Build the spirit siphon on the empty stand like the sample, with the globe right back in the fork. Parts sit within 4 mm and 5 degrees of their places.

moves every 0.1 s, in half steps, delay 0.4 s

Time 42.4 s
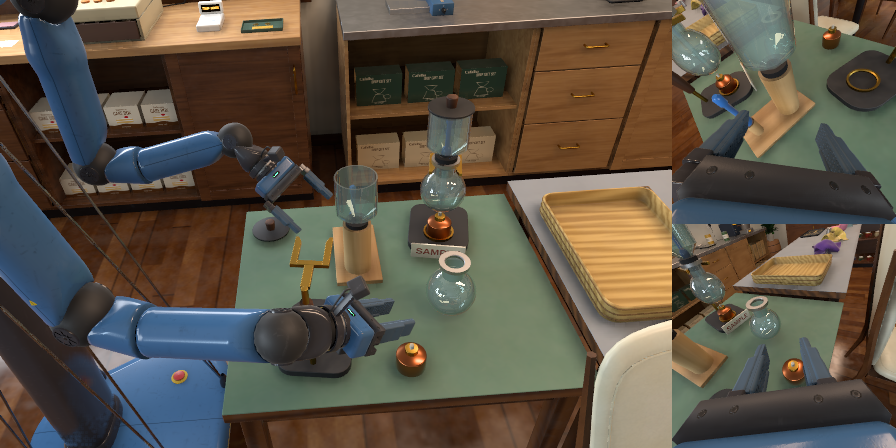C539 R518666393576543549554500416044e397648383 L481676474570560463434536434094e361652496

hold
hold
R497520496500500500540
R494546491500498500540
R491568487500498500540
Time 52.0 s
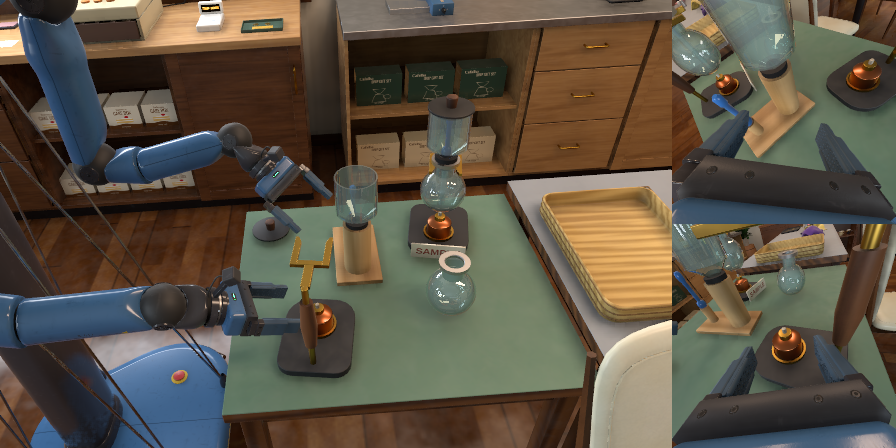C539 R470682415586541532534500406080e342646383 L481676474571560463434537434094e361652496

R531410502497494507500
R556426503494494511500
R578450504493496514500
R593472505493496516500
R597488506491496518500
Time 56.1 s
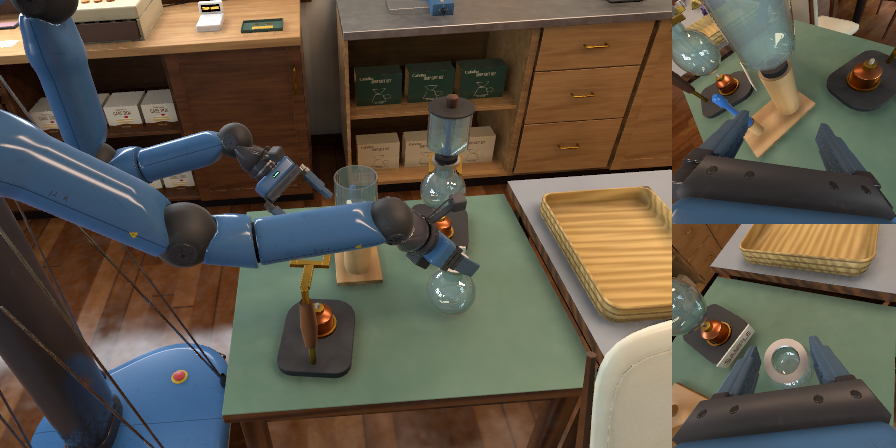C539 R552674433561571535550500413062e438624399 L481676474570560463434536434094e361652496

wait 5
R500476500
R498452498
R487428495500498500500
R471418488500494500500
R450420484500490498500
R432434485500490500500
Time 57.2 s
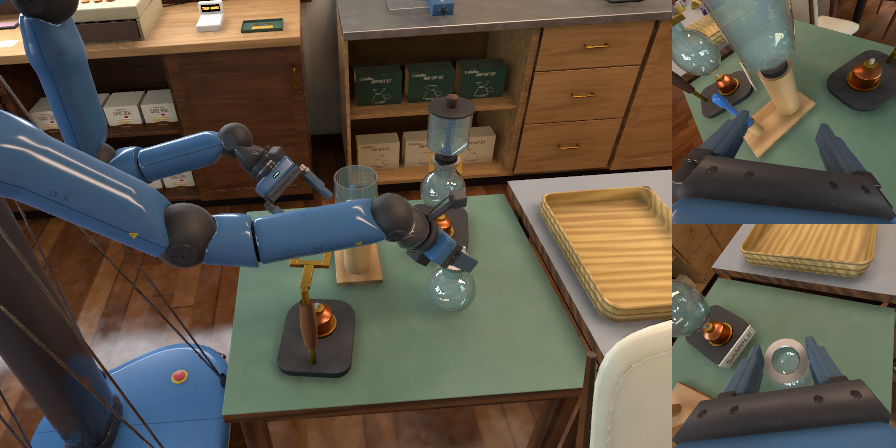C539 R552670433561571535550500413059e437625399 L482676474570560463434536434094e361652496

R419450492502492500500
R410466498
R406480507500496500500
R404488518
R403494524500496500500
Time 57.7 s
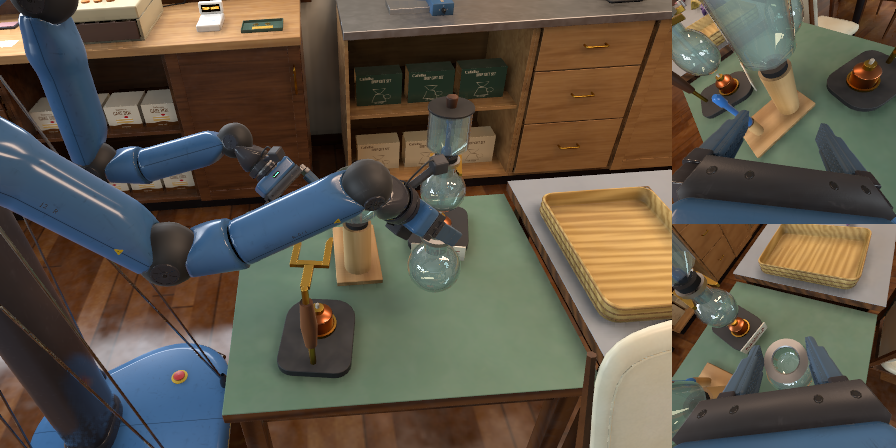C539 R539651429559571539555500416059e430631396 L481676474570560463434536434094e361652496

R405498526500494500500
R404500530
R404500532500494500500
R406502532500492500500
R412502526500488500500
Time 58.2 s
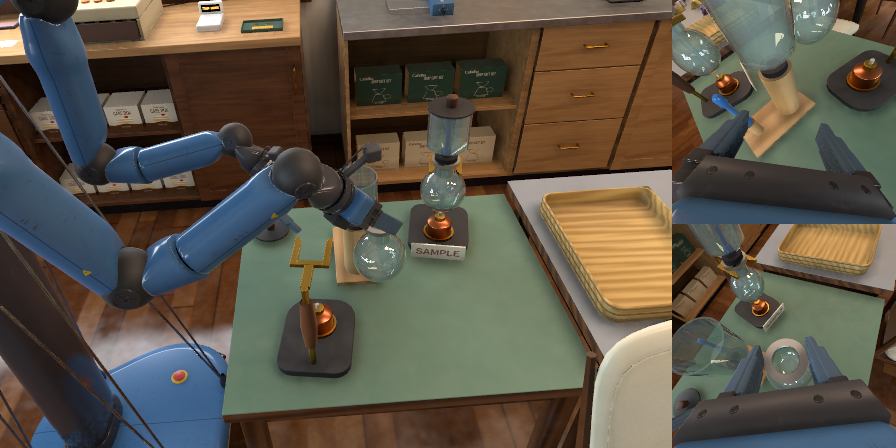C539 R513647433558571540558499418059e412643396 L481676474570560463434536434094e361652496

R441502512502484502500
R475500497502484502500
R494502493500490500500
hold
hold
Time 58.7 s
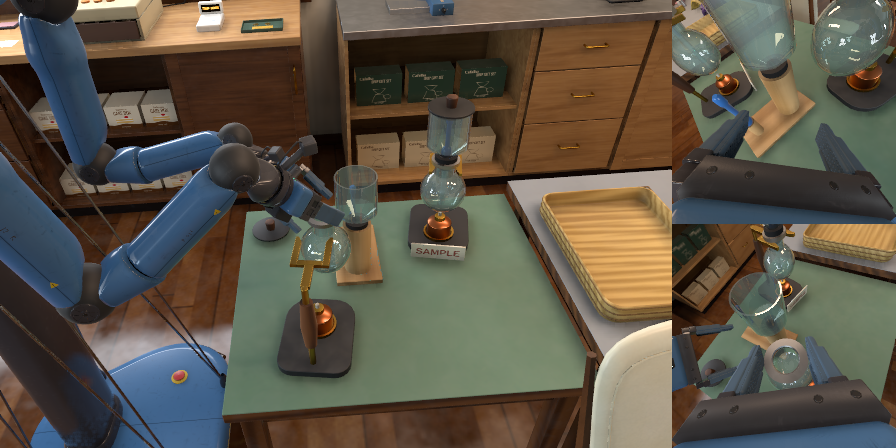C539 R488647440555571545564499423059e393649395 L481676474571560463434536434094e361652496

R498496502
R498496498
R498498480
R496500460
R494500450
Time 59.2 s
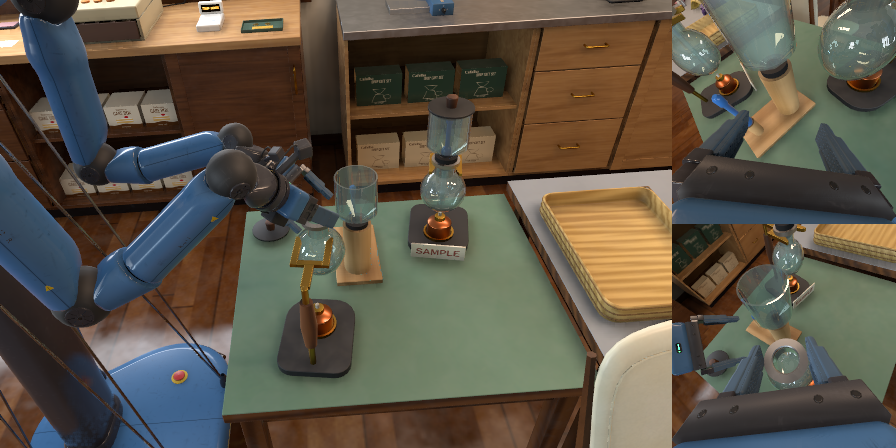C539 R487648439552571548568500427059e392650393 L482676474570560463434536434094e361652496

R494500450
R495500456
R496500462
R495500466
R496500472
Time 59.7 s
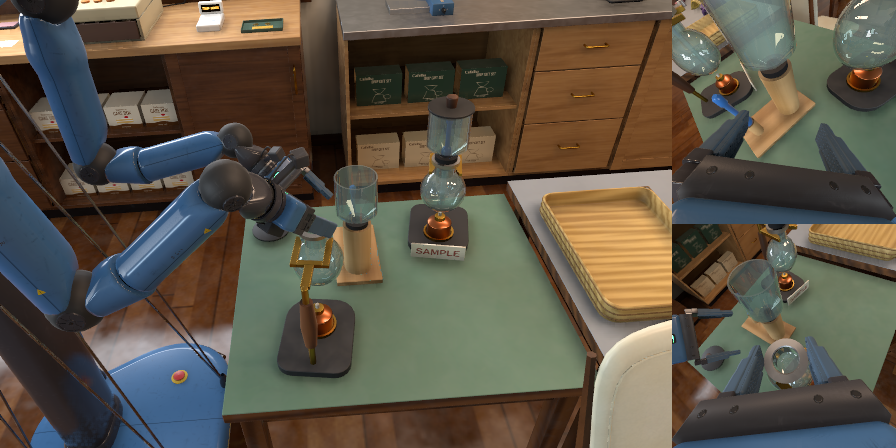C539 R486648431552571548568500427059e390650392 L481676474570560463434536434094e361652496

R498506482
R498512490
hold
hold
hold
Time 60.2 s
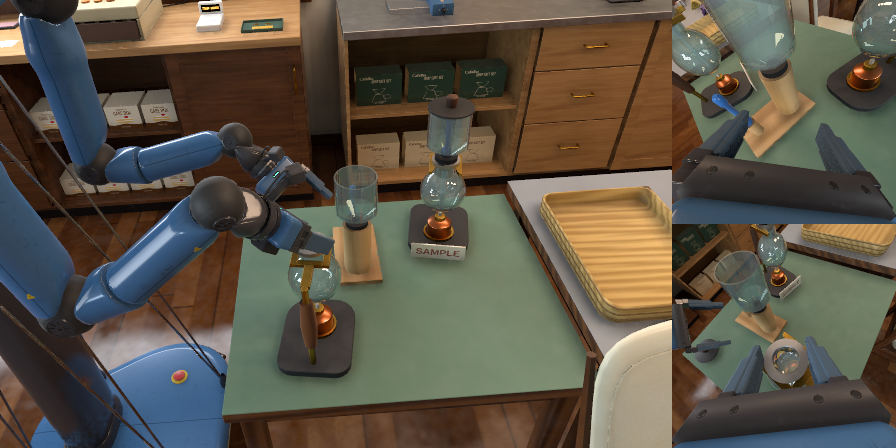C539 R485648421552571548568500427059e388651389 L481676474570560463434536434094e361652496

hold
R500500500500500500521
hold
hold
hold
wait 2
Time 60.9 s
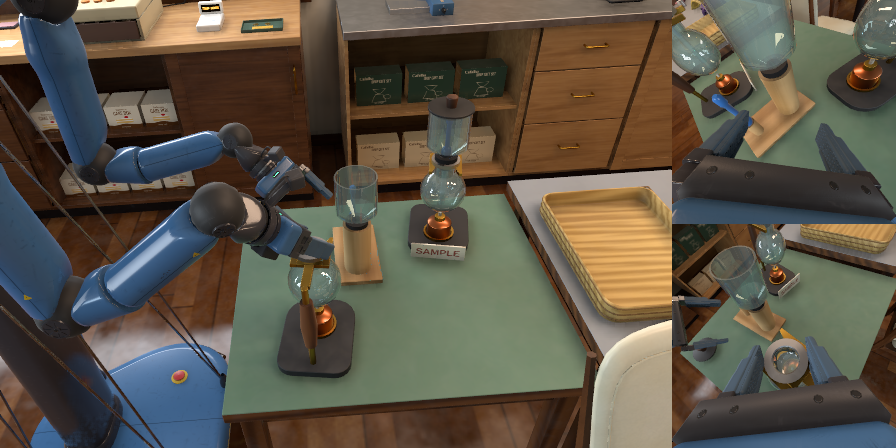C539 R485650420552571548568500427059e387651389 L481676474570560463434536434094e361652496

R487480486 L506486509497492507500
R476462470 L514472520493484516500
R483464446 L520462527492480520500
R497472425 L525456530491478524500
R515484413 L529450533489476525500
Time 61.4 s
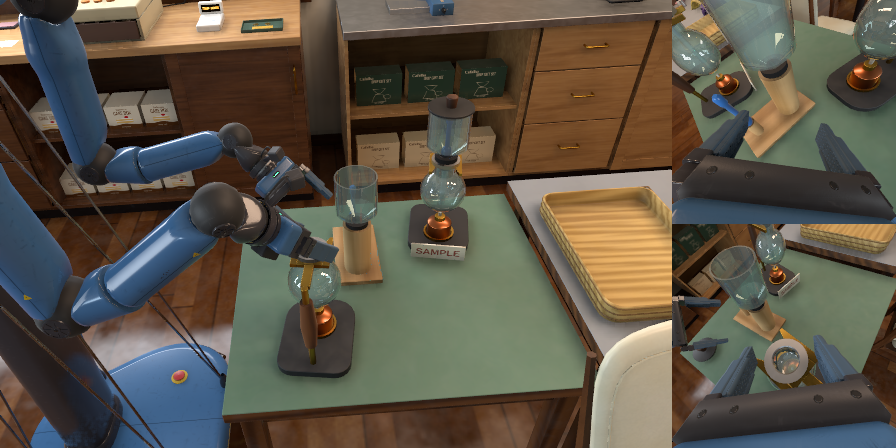C539 R485649420552571548568500427080e387651389 L481676474570561463434536434094e361652496

R528496408 L532448534489476525500
R532500406 L532450534489476525500
R532500406 L529454533491478524500
R532500408500500500500 L524462526492480520500
R530500408 L518470519495484515500
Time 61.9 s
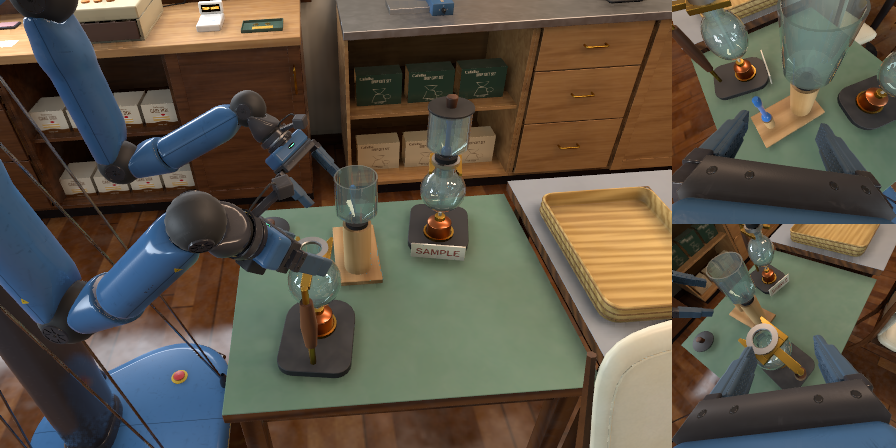C539 R483642402552571548568500427080e391650386 L488664482563572471444516418094e374651496

R530500408 L508484511498492509500
R529498410
R523498426
R518498447
R509500474
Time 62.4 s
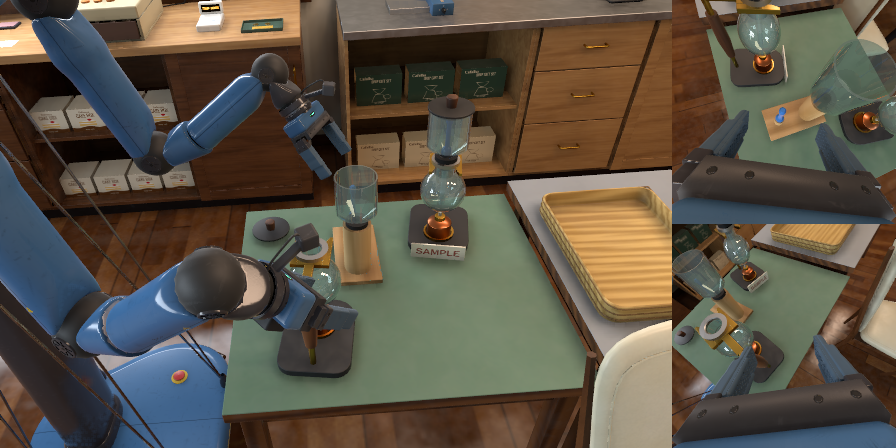C539 R492642376551570549569500427080e401646376 L495653489554581476459500409094e394648498

hold
hold
hold
R500498500
hold
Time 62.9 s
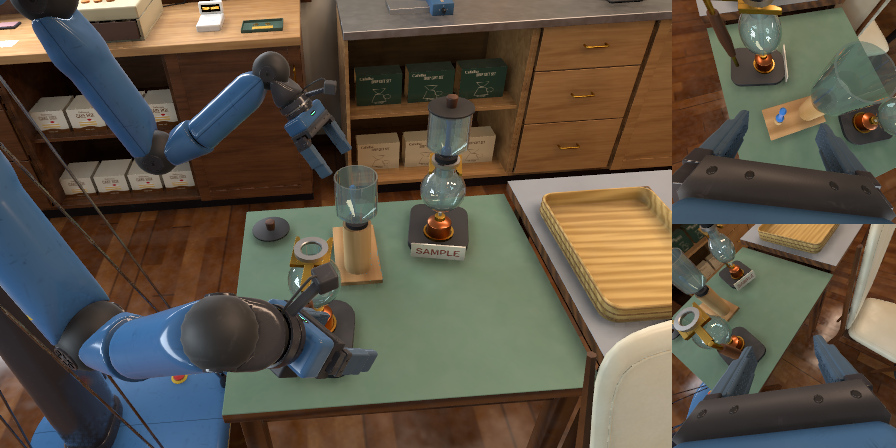C539 R497642361551571549569500427080e408642367 L495653489554581476459500409094e395647498

hold
R500498500
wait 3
L517522492500500500460
L532544487500500500460
L538554484500500500460
L536552484
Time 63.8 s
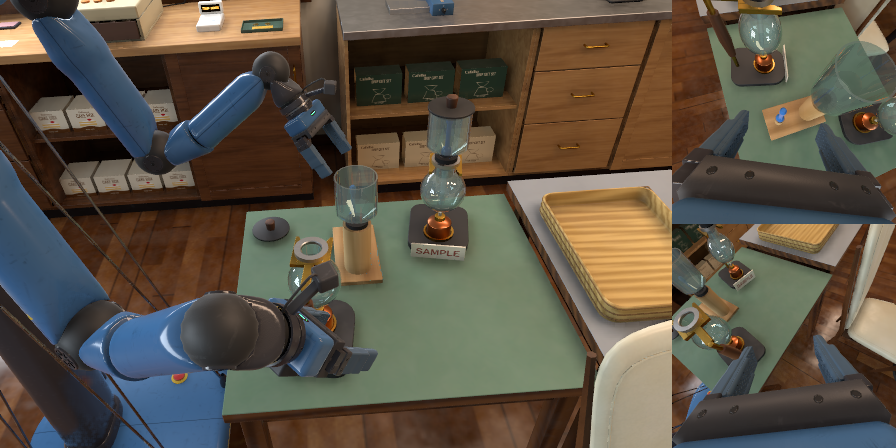C539 R497642361552571548568500427080e408642367 L495653489554581476459500409094e395647498

L528544486
L520530490500500500460
L509514496500500500460
hold
L500500500
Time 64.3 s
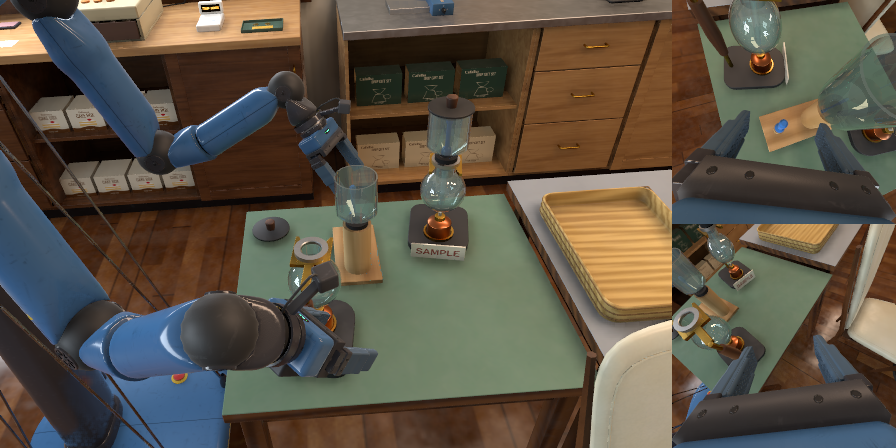C539 R497642361552571548568500427080e408642367 L502664486553581475459500409084e397647497

hold
hold
hold
L500498500500500500470
hold
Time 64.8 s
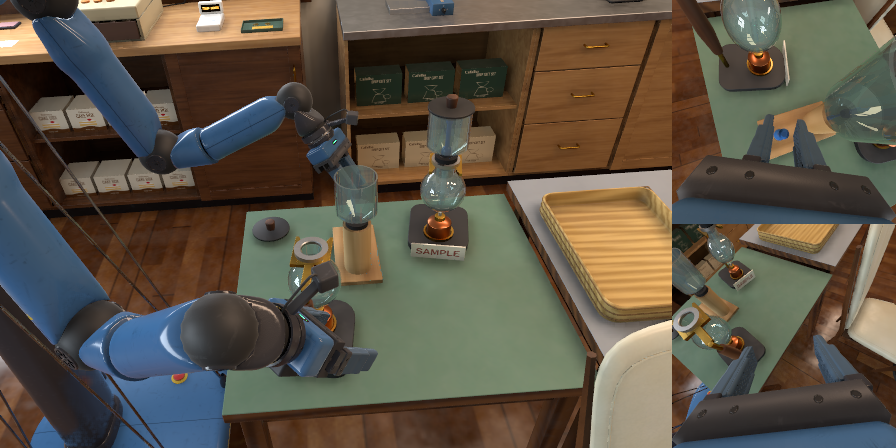C539 R497642361552571548568500427080e408642367 L505669485553581475459500409029e398646497

hold
L498500500
hold
hold
L500500500
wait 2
